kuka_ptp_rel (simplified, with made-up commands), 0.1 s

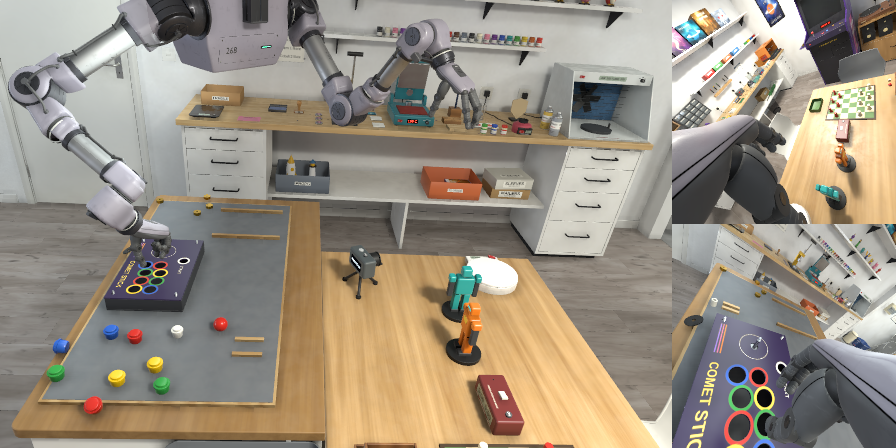R joints -41 55 109 86 -64 -104, 146 -396 1000, 1 0 -100, -21 98 0, 36, tips 15 21 124, 23 71 125, 5 72 125, -11 40 66, -27 38 59. L joints 40 -3 105 -3 -108 -1, 589 256 1362, 0 0 -100, -100 0 0, 96, tips 15 12 123, 26 -105 124, 5 -106 125, -16 -106 122, -40 -102 103. Torso joints 747. Base. Camera 1173 -915 1723, -55 68 -48, 75 66 7

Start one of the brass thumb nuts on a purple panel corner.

R: GRIP(36.5)
R: SET_thumb({thumb_x -0.4, thumb_y -3.7, thumb_z 0.8})
R: SET_index({index_x 0.2, index_y 3.2, index_z 0.4})
R: SET_middle({middle_x 0.0, middle_y 3.3, middle_z 0.8})
R: SET_little({little_x 0.3, little_y -0.9, little_z -0.1})
